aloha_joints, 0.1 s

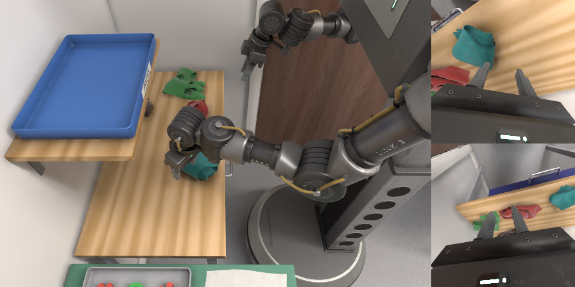R joints -19 17 -19 132 31 -93 -5, 325 -270 936, 31 0 -95, 0 100 0, 36. L joints 15 -7 -21 79 0 -86 -15, 512 64 856, 15 -8 -99, 61 80 2, 56. Torso joints 931. Base. Camera 392 516 1557, 3 -61 -79, -100 -2 -2
[0.260, -0.127, -0.374, 1.380, -0.008, -1.499, -0.253, 0.51, -0.324, 0.301, -0.336, 2.310, 0.539, -1.623, -0.090, 0.32, 0.931, 0.000, 0.000, 0.000]

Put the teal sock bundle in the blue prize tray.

[0.265, -0.138, -0.280, 1.344, -0.274, -1.440, -0.081, 0.51, -0.324, 0.302, -0.336, 2.312, 0.538, -1.624, -0.088, 0.32, 0.930, 0.000, 0.000, 0.000]
